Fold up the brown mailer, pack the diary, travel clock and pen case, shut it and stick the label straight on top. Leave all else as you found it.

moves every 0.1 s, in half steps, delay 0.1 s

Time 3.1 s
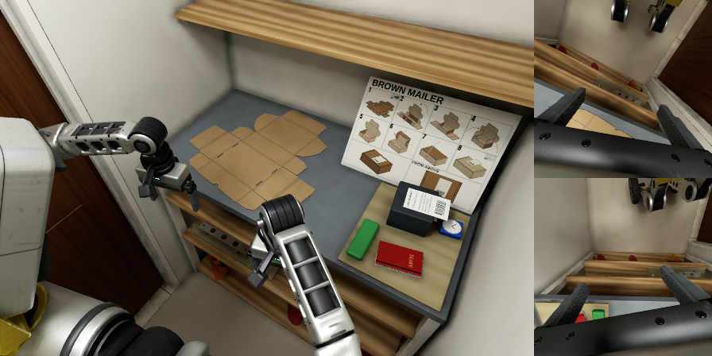C548 R501669332500600500405500533110e521636266 L434664381500600500405500533110e364621388

hold
L500500502502500500500
L505502507512504498500
L511502518528512495500e497474492
L517500527545524490500e493452485
L523494536559534489500e490440479
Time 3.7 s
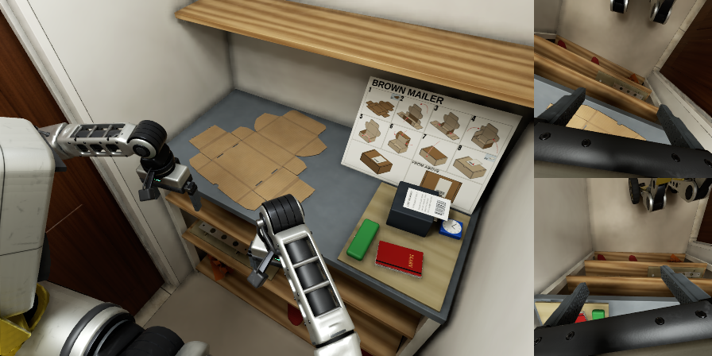C548 R501669332500600500405500533110e521636266 L436665383502600510407499536110e364619388

L526488540567546490500e491432471
L527482534572558493500e487424464
L520480523573568499500e482422457
L510484508567574508500e479422451
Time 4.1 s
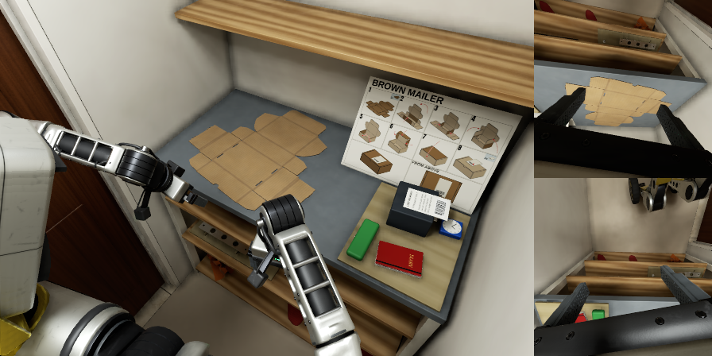C548 R501669332500600500405500533110e521636266 L441663391520584551423482561110e361605382

L499494492558576516500e478428447
L486504480549572522500e478436447
L475516472537562526500e478446449
L468520471527550526500e481458455
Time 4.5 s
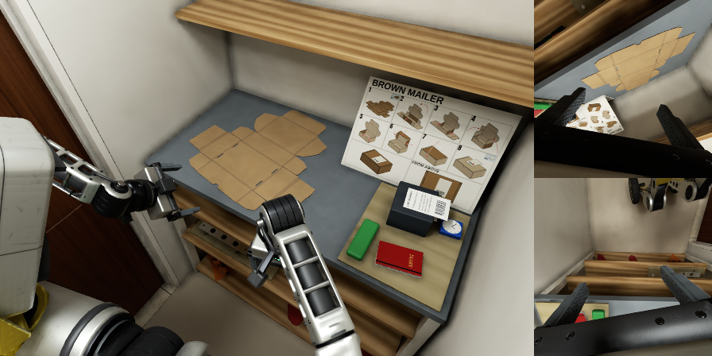C548 R501669332500600500405500533110e521636266 L442661390544562565460449576110e357589371

L469520475516536521500e486468466
L479514484509522515500e490480477
L491506494503510508500e496492489
L498502498e499498496
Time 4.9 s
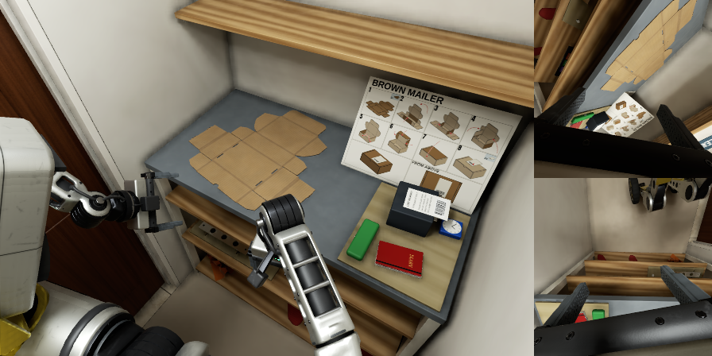C548 R501669332500600500405500533110e521636266 L435665385556559558498431572110e353583363

Le500498500
hold
hold
L502500500500502500500
L506496497500506498500
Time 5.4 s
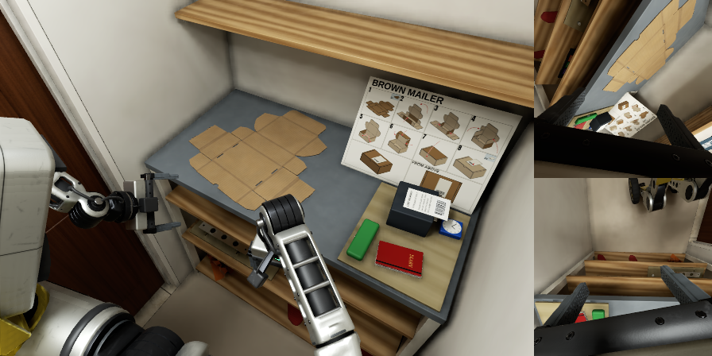C548 R501669332500600500405500533110e521636266 L435665384556560558499431572110e353582363

L513492494500510498500e496498499
L522490488499518496500e495494495
L530486484501526496500e491494494
L533482478502534498500e485496495
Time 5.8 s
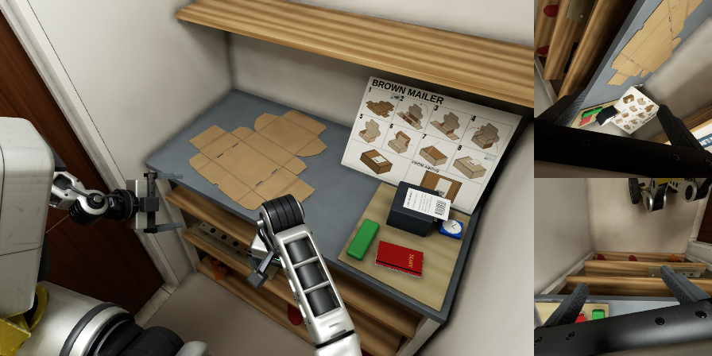C548 R501669332500600500405500533110e521636266 L438664382563558551505431572110e352582363

L531478472502540498500e481494495
L528478464504546499500e479494496
L521480460505552503500e477494494
L510482457508554509500e474494493
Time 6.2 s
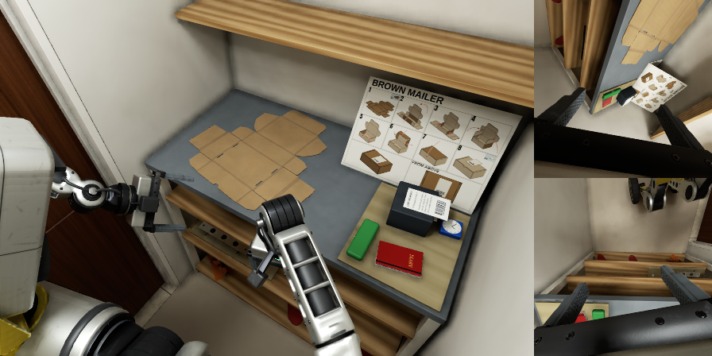C548 R501669332500600500405500533110e521636266 L445659376576557531527429565110e349581361

L496488456510556512500e472494493
L482496457511560516500
L465502464514558522500
L448508473517556527500e472494489
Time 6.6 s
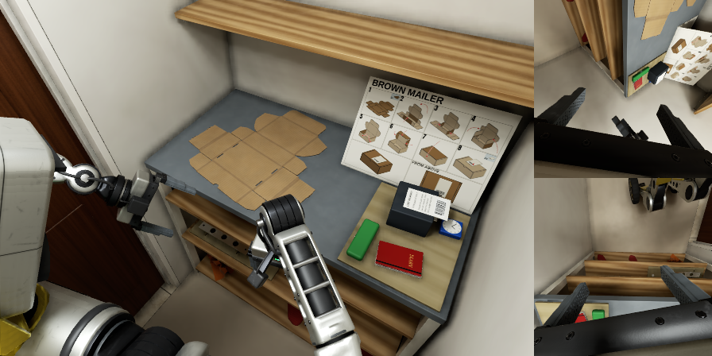C548 R501669332500600500405500533110e521636266 L442657367577564502558429541110e343579360

L432516484518554533500e472496491
L418520497519550539500e472498491
L408520509520544541500e474498489
L402516520518538543500e475498488
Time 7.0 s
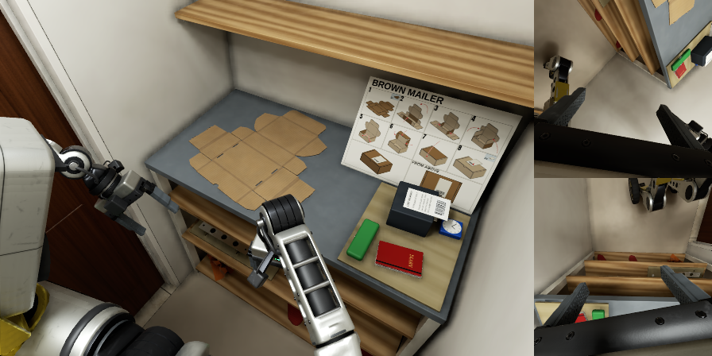C548 R501669332500600500405500533110e521636266 L427660364556582487583444504110e337578358

L400514529518534543500e480498489
L401508537518528541500e480498491
L405502538515522540500e482498493
L415496536515516538500e486498492
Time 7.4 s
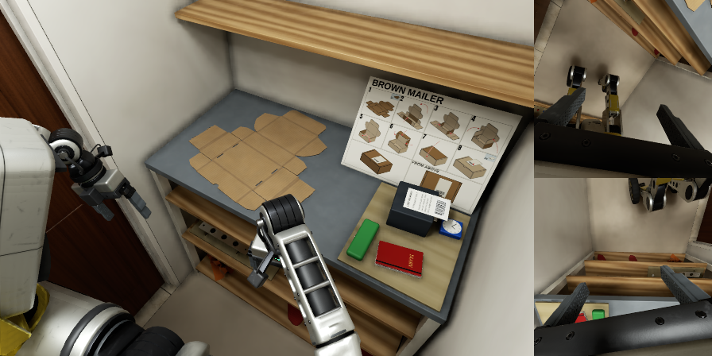C548 R501669332500600500405500533110e521636266 L406663371525596490594473477110e331578356

L427494532512512532500e489498494
L440494527509510527500e491500496
L455494520508506519500e495500495
L472494513504504513500e497500496
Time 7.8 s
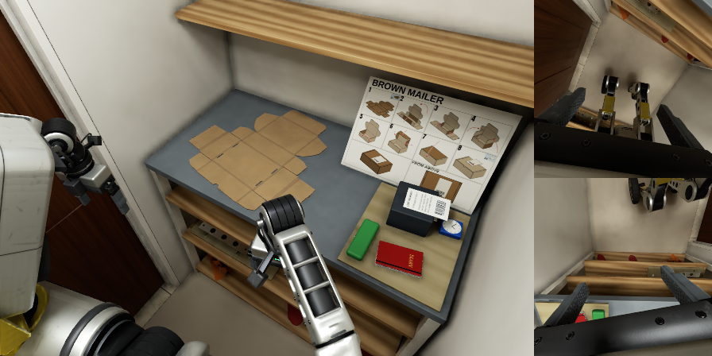C548 R501669332500600500405500533110e521636266 L391662378503600497595496468110e328578355

L487496504
L496500501500500502500
hold
L500500500
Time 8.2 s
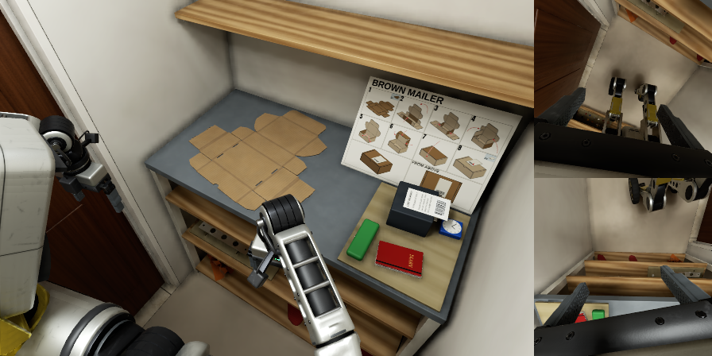C548 R501669332500600500405500533110e521636266 L388661380499600498594500467110e327578354

hold
R489496508500524500460
R467490520500566500500
R451486531500594500500
R445486534500604500500
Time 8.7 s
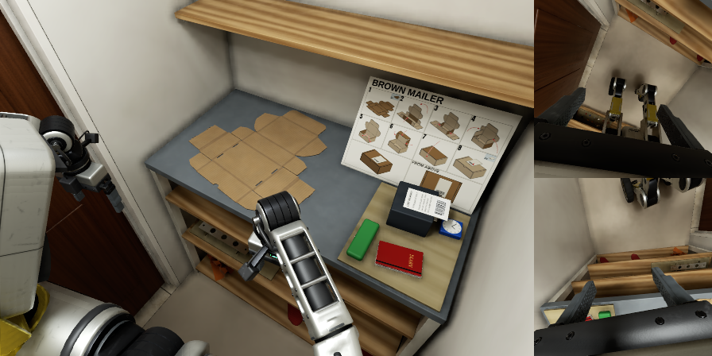C548 R498668334500600500415500553071e521633268 L388661379499600498594500467110e328578354

R447486534500606500500
R447486534500606500500
R447486534500608500500
R447486534500608500500e480442546
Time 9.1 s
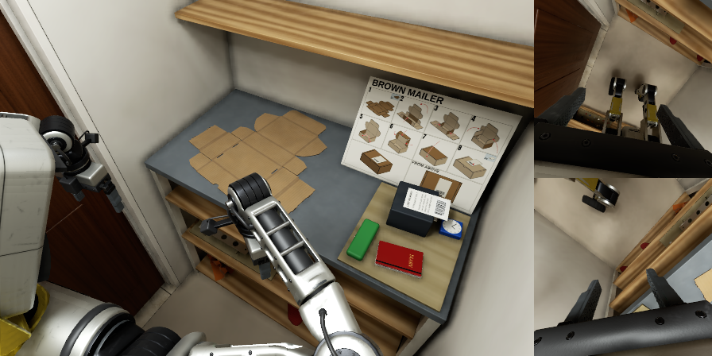C548 R486665341501600499476501597070e520621279 L388661380499600498594500467110e328578354

R447484534500606500500e475438543
R447484534500606500500e471442544
R447486534500606500500e467446543
R447486534500606500500e463448541
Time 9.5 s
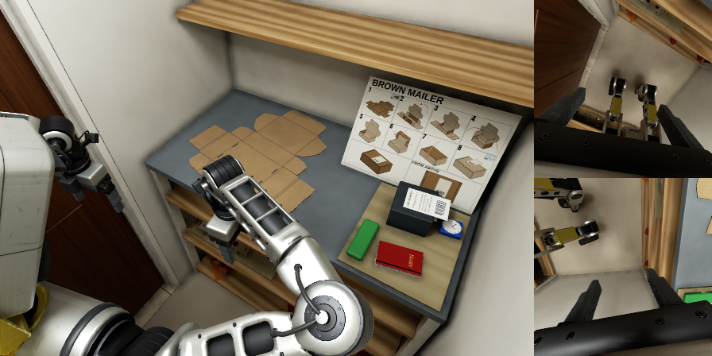C548 R475662349500600498552501586070e515608290 L388661380499600498594500467110e328578354

R447484534502606500500e466462547
R447484532502606498500
R447486532500606498500
R447486534500606500500
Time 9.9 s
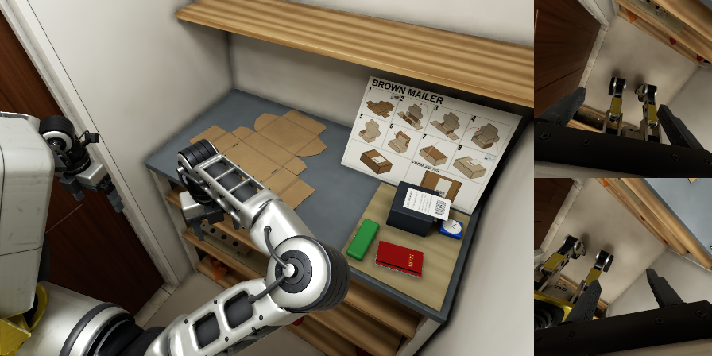C548 R465659355500600498594500533070e507599300 L388661380499600498594500467110e328578354

R458488528500584500500 L500500500
R480494512500542500500e474478511
hold
hold
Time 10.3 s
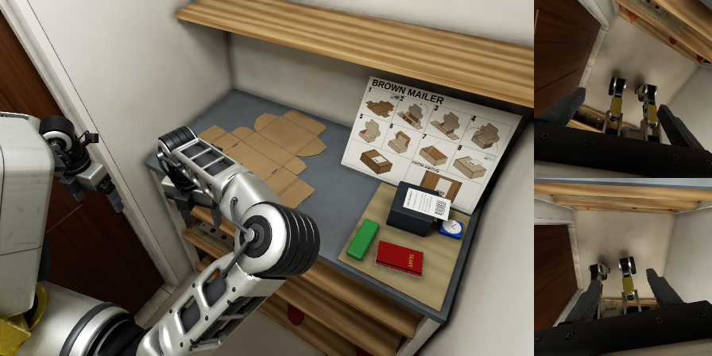C548 R455656361500600498594499467070e499591306 L388661380499600498594500467110e328578354

hold
B500500497
B500500488
B500500474
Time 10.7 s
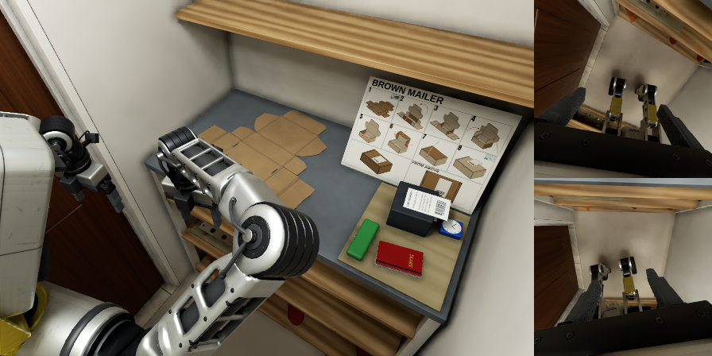C548 R456657361500600498594500467070e499591305 L388661380499600498594500467110e328578354

R502500500 L502500500 B500500460
B500500449
R502500500 L502500500 B500500439
B500500432
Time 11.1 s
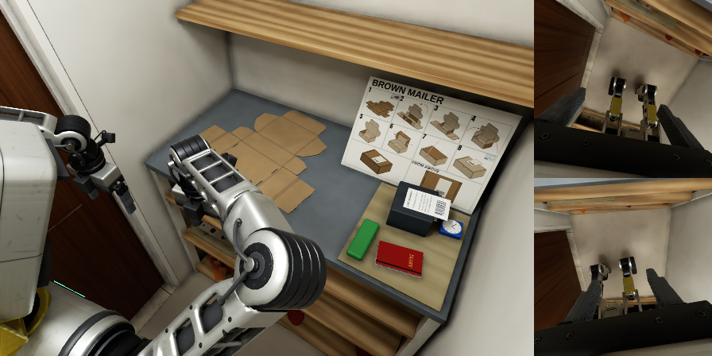C548 R463657354499600498590500457070e500591293 L398661379499600498590500457110e335578361

B500500426
B500500424
R500500498 B500500424
B500500428
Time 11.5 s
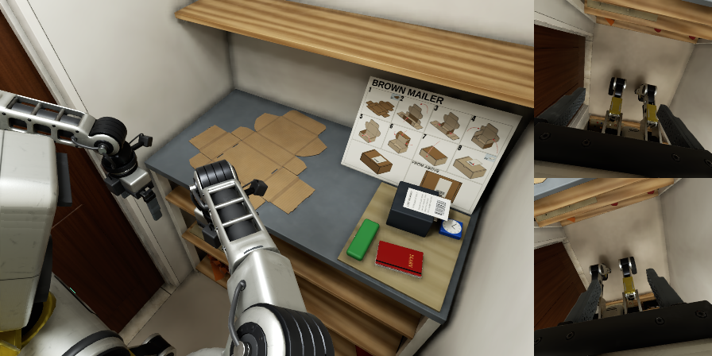C548 R476657337499600498579500439070e498591270 L418661376498600499579500438110e352578371

R500500500 B500500433
L500500500 B500500441
B500500451
B500500463
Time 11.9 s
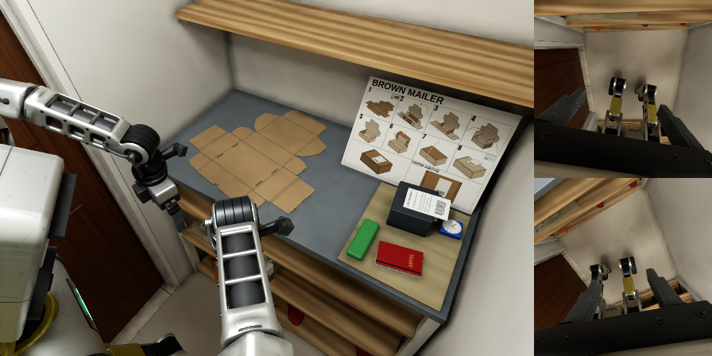C548 R483657319499600499565500424070e492591249 L435661369498600499565501424110e370578378

B500500476
R498500502 L498500500 B500500489
L498500502 B506500498
L498500502 B517500501
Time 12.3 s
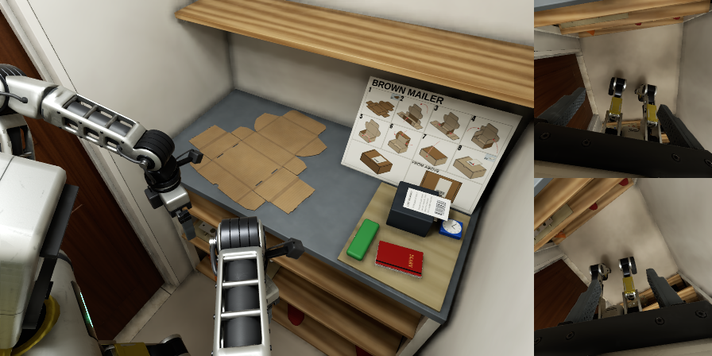C548 R485657312499600499559500419070e489591241 L441661365498600499558501419110e377578379

B530500500
B542500500
B552500500
B559500500
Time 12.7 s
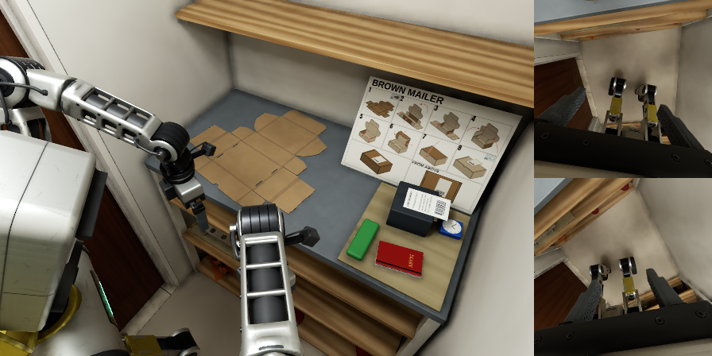C548 R494656319499600499559500419070e498591248 L450661372498600499558500419110e385578386

B563500500
B564500500
B562500500
B558500500
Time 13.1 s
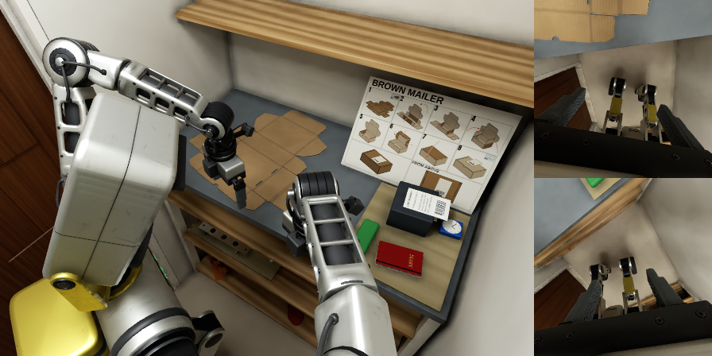C548 R516657334499600499559500419070e519591264 L471661388498600499558500419110e407578402

B551500500
B541500500
B530500501
R498498498 B517500501
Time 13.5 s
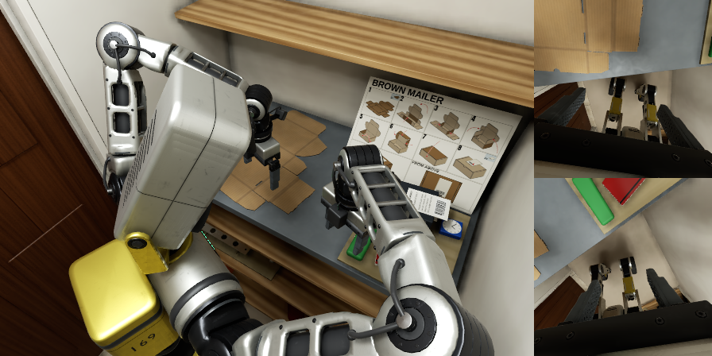C548 R534657348498600498559500419070e537591277 L490661401498600499558500419110e425578415

B505500502
B499500511
B499500525
B500500540
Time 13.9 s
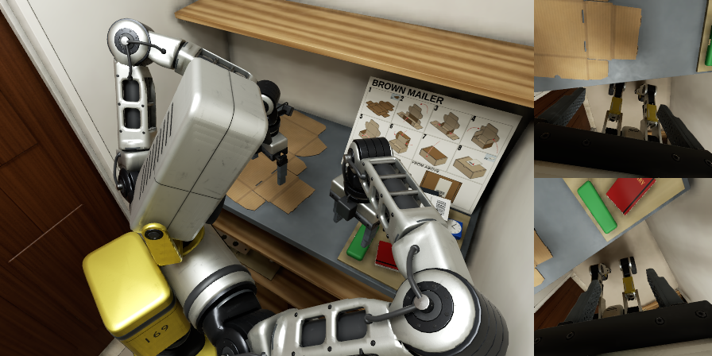C548 R537657351499600499560500420070e541591281 L492661404498600499560500420110e427578417

R501502504 B501500553
R498500502 L498500500 B501500563
B501500570
L498500500 B500500573
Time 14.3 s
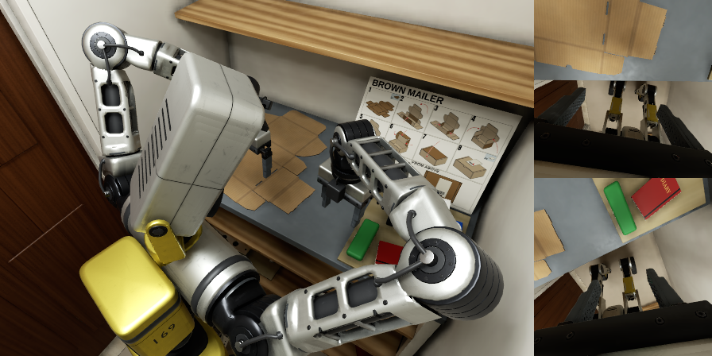C548 R532657365499600498571500430070e547591296 L480661410498600499571500429110e414578414

B500500573
B500500570
R500500500 B500500564
B500500554
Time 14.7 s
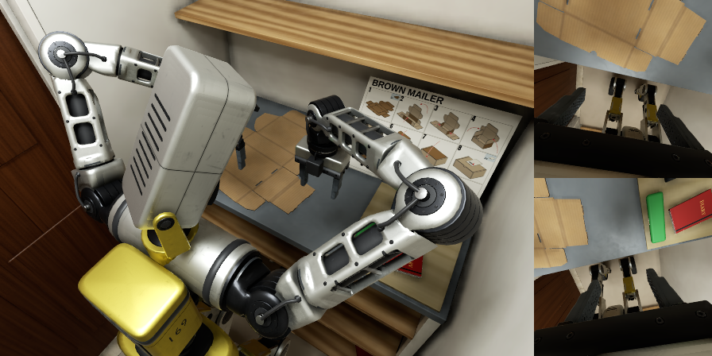C548 R522657383499600498585499447070e551591319 L461661416499600499584500446110e396578405

B500500542
B500500528
L502500500 B500500513
R502500498
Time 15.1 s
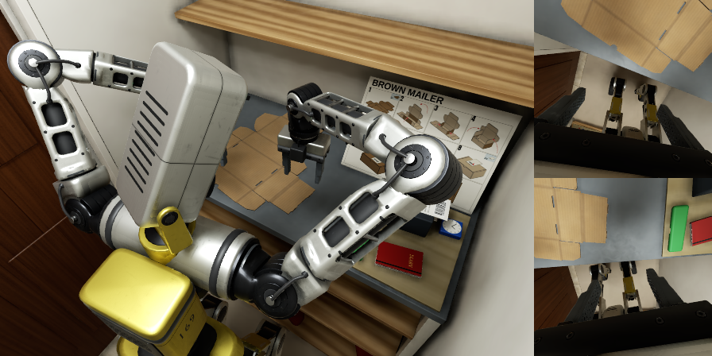C548 R514657393500600498591499458070e552591333 L449661417499600498591500458110e386578398

hold
hold
L500500502
hold
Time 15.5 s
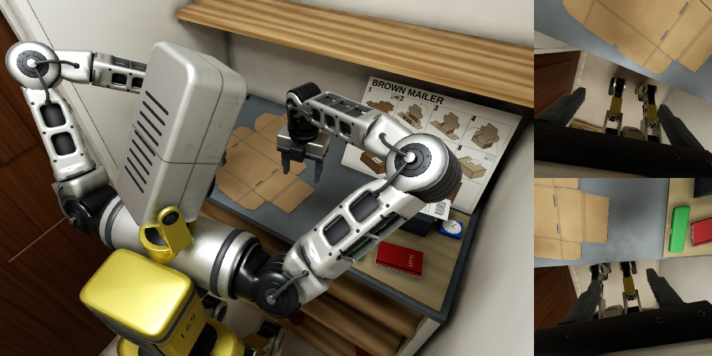C548 R514657393500600498591500459070e552591333 L449661417499600498591500458110e386578398

hold
hold
R502520524504504499466 L503518540505504495460e491526538
R503540548508508501500 L507536580509508492460e481554573
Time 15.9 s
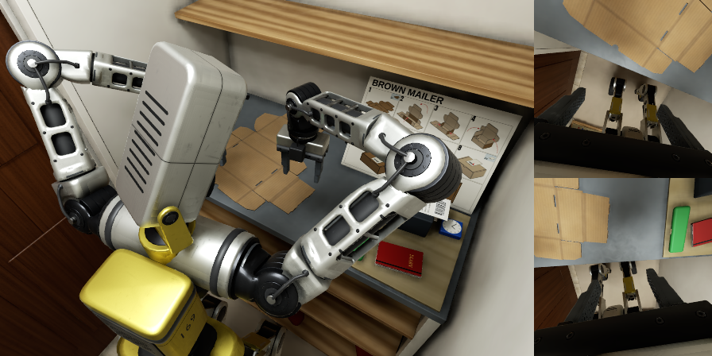C548 R514657393500600498591500459070e552591333 L449661418499600498591500458110e386578398

R503550562508510501500 L508548600510510490460e477570584
R505550560510510500500 L508546598510510490466e475576576
R507548558510512500500 L507542594512510490500e476580567
R505548558510512500500e502532546 L508542596512510490500e479584561
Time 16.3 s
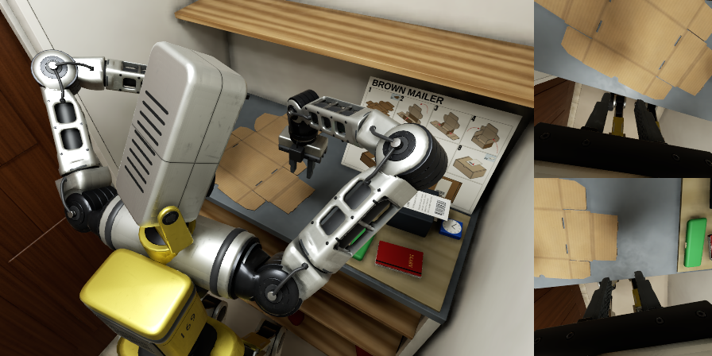C548 R515667406500600505588503452036e550593342 L451671439506600506587497451036e382591414

R503548560510510498500e504536546 L508544598512510488500e481584554
R505548558510510500500e496528543 L508544598510510488500e488582545
R505548558510510500500 L508544596510510488500e498566533
R505548558510512498500e491532542 L508544596510510488500
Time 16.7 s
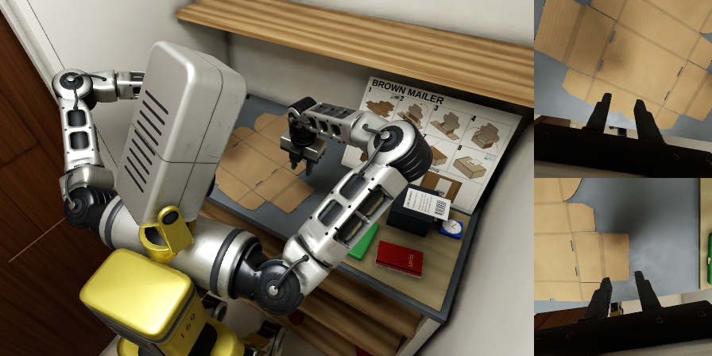C548 R516678419501599512583506445036e550600352 L453680460515598512583494445036e379609426

R505548558510512498500e497542541 L509542596512508488500
R505548558510510498500 L509542596512508488500
R505548558512510498500 L509542596510510486500
R505548558512512498500 L509540596510510486500
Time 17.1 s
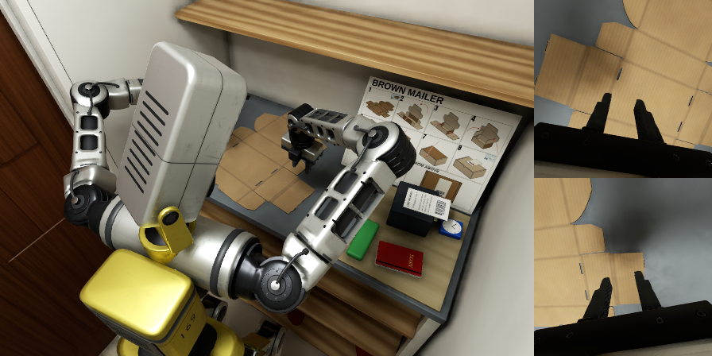C548 R517688431503598518579509439036e548607361 L454690480524595518579491439036e382620431

R505548558510512498500 L511540596510510486500
R505546558510510498500e488550537 L511540596510510488500
R504544554510510498500 L510538590508508488500
R505542550508510499500 L511534583508506488500
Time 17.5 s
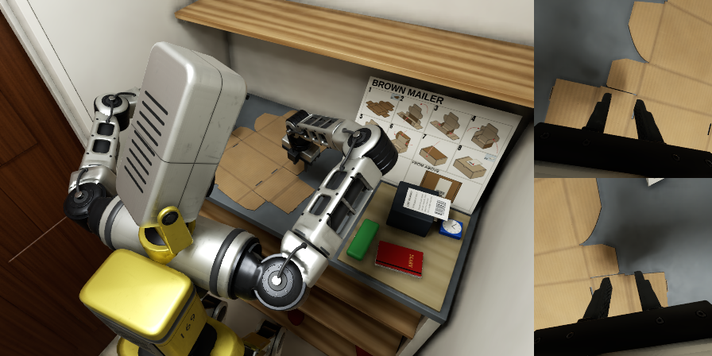C548 R518697442506597524574512434036e545616370 L456698498533592520574488434036e389632435

R503528536506506497500 L509524559506506491500
R501514516504504499500 L505512528
hold
hold
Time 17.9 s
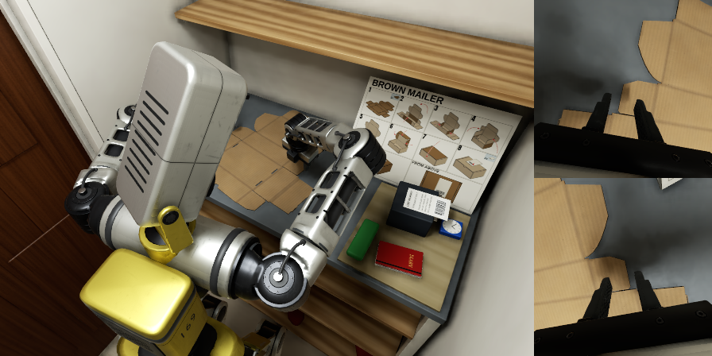C548 R519704450508596528571514431036e541622375 L457703510539589522571486431036e400642436

hold
hold
R502520502 L506520501
R503540504 L510540500502500498500
R503544504e502534510 L510546500
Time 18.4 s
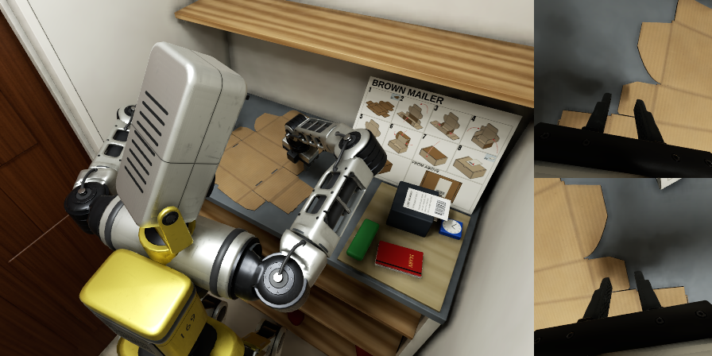C548 R519704450508596528571514431036e542622375 L457703510539589522571486431036e401643436

R500532502e507534505 L502532502
R500518500e506522501 L500518500
hold
R500516498498500500500
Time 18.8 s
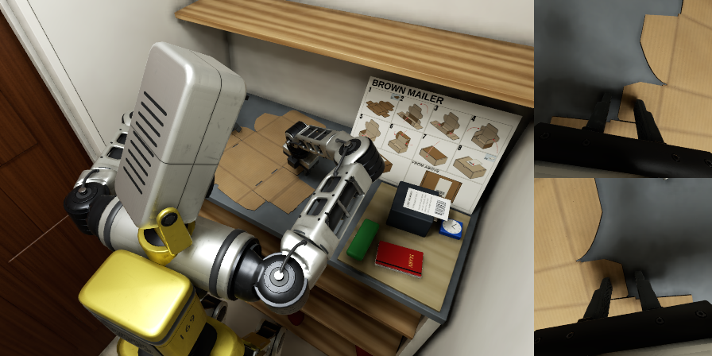C548 R519710451509595529571514431036e542628376 L459710510541588524570486430036e403647436

hold
R498516500 L502514498
R491510508 L508510490
R484504515 L515504483496500501500
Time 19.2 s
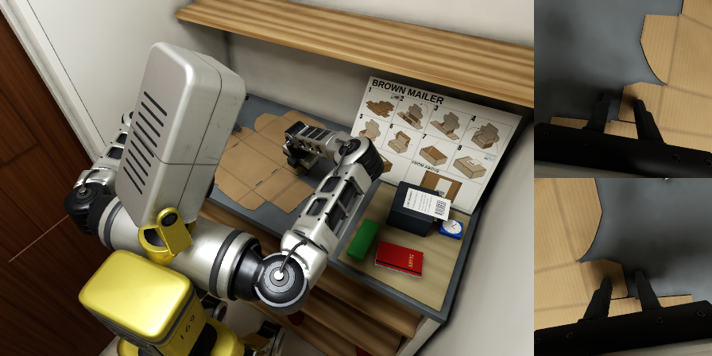C548 R519710451509595528571514431036e542628376 L459710510540588524571487430036e402646436

R479502518 L521502480
R485502517 L519502480
R505502507500494502500 L518502476496494501500
R529502501500486502500 L519502468494488503500
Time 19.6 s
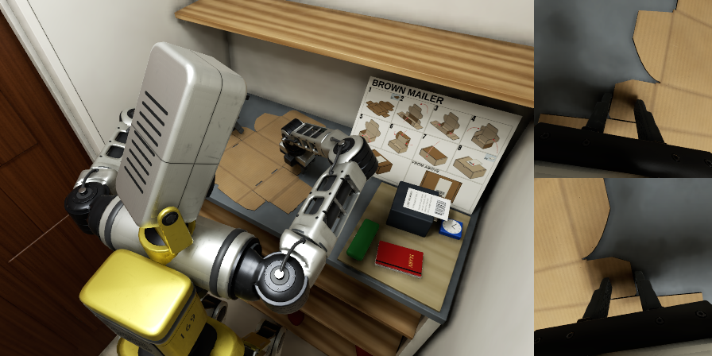C548 R517710453509596527571513430036e539629378 L462710507539589523571487431036e401645436

R548502497502482502500 L526502453491486506500
R556502496502480502500 L531502446489484506500
R556502496502478500500 L532502441487480504500
R556502496502476500500 L531502437487480504500
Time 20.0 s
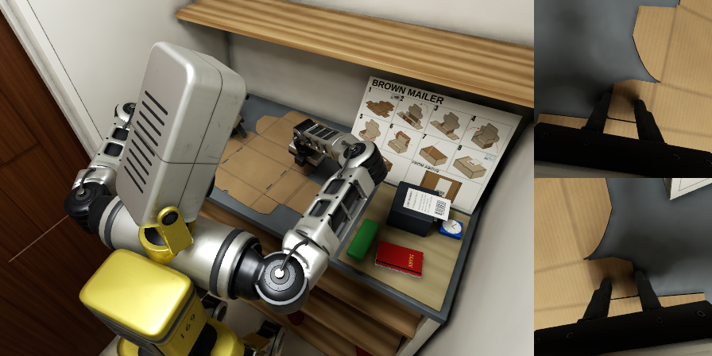C548 R525710452506596528578513439036e545630374 L465710500533591524579488439037e399639436

R554502496502476502500 L533504435487480504500e516468497
R552502495502478502500 L533504437487482504500e520472496
R544502496502480502500 L530504444489484504500e522476496
R534500498500484502500 L525502451490486502500
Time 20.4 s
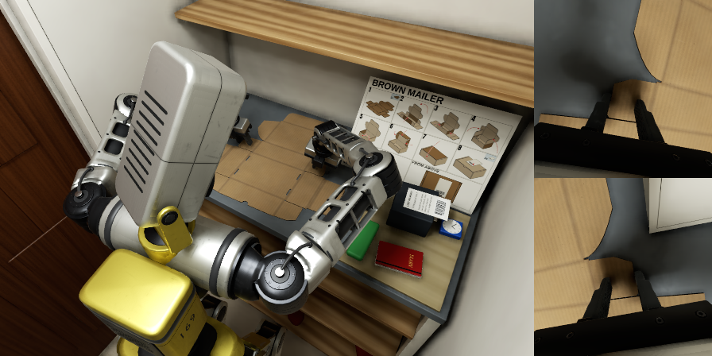C548 R537710450501596529587513452036e552633369 L470710488525594521587487453037e402633436

R518492501500490500500 L522492465
R498482502 L517482483495498497500
R483466507503498506500 L519468490497500492500
R474458511506500509500 L524460487494500491500
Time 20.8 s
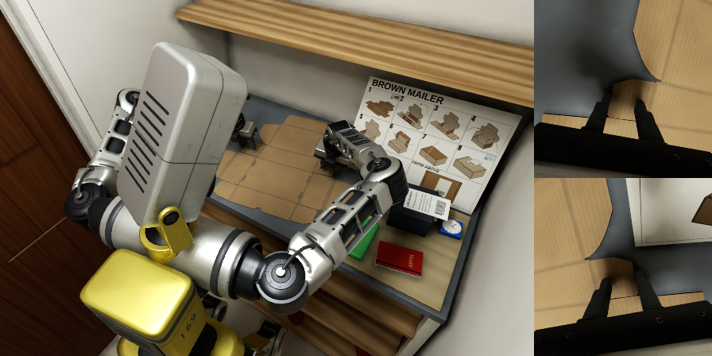C548 R543709450500596528590512459037e554633367 L473709481522596519590487459037e404629435

R462458515506500513500 L536458483494500487500
R451464519507498517500 L549464479493502483500
R434480526508498521500 L564478472490502479500
R422498531508498523500 L577498466488502478500
